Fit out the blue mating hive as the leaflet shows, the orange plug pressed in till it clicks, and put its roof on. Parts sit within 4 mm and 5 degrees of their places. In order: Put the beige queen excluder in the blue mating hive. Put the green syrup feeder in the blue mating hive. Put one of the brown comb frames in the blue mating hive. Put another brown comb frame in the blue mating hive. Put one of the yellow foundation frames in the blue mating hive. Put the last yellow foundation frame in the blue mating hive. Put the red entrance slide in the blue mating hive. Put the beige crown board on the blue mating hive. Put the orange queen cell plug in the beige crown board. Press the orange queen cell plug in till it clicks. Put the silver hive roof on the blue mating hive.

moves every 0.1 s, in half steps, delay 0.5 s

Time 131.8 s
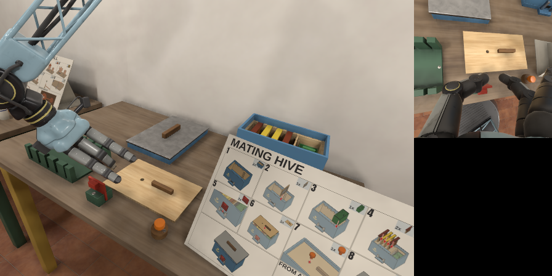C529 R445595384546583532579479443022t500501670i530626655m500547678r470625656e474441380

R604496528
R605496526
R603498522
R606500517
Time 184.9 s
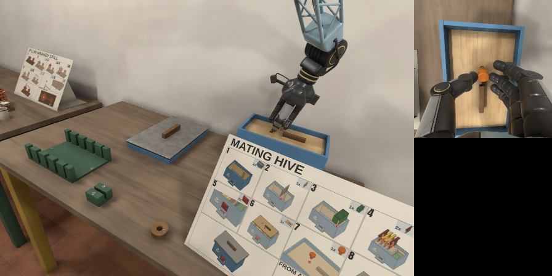C529 R576578433489598515549493587022t500477675i530529678m500523680r470529678e512449357

R489502506487500478500
R489502503488500481500
R490500505491500484500
R495500503494500489500
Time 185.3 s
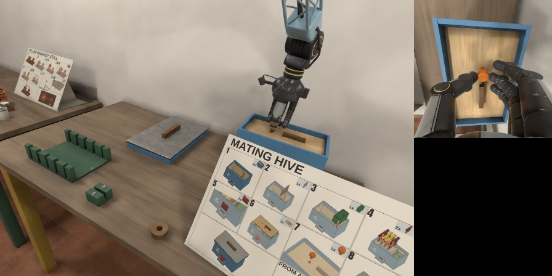C529 R574578434504600507548492587022t500477675i530529678m500523680r470529678e510436364

hold
hold
R500500500
hold
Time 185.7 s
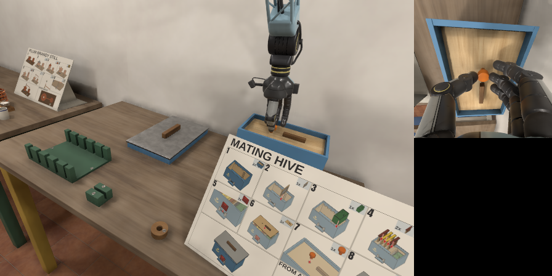C529 R572578435518598499547492588022t500477675i530529678m500523680r470529678e505429374

hold
hold
hold
hold
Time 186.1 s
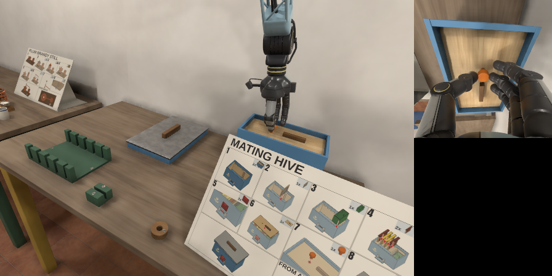C529 R572578435519598498547492588022t500477675i530529678m500523680r470529678e504428376

R500508500
R500514500
R497512500
R499504501
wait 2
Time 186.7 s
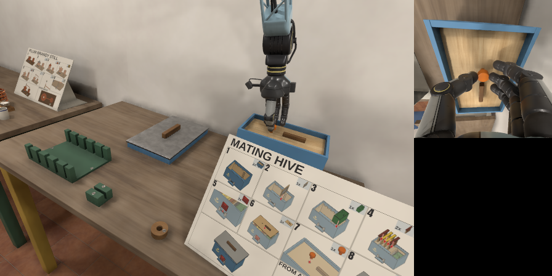C529 R572580435519598498547492588022t500477675i530529678m500523680r470529678e504429376

Rt500500501m500497499
Rt500500501m500499500
Rt500500499m500499500
Rt500501499i500501500m500500499r500501500
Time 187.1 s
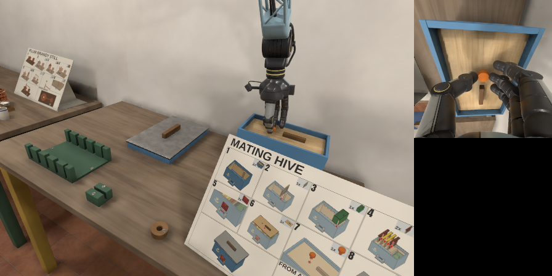C529 R572581435519598498547492588022t500477675i530529678m500523680r470529678e503431376

Rt500500499i500502500m500500499r500502500
Rt500499500m500501500
Rt500497500i500504500m500503500r500504500
Rt500496500i500503500m500504500r500503500
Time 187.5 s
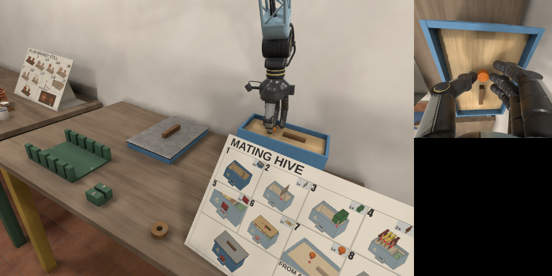C529 R572581435519598498547492588025t500476676i530529678m500524680r470529678e503431376

Ri500501500m500503500r500501500
Rt500496500i500499500m500503499r500499500
Ri500498500r500497500
Ri500497500m500501499r500497500
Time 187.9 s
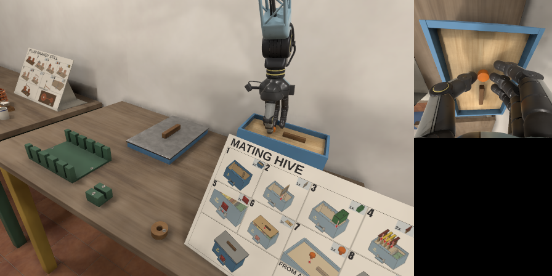C529 R572581435519598498547492588028t500475676i530532678m500526680r470532678e503430376

Ri500497500m500500499r500497500
Ri500497500r500497500
Rr500498500
R500498500500500503500
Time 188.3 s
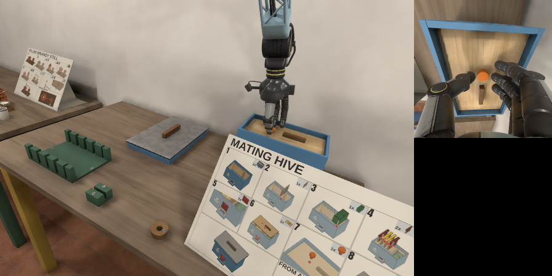C529 R572581435519598498547492588036t500470676i530532678m500529679r470532678e503430376

R501494499500500508500
R504486498504500514500
R507482498505500518500
R506484500504500520500
R510488509504500517500
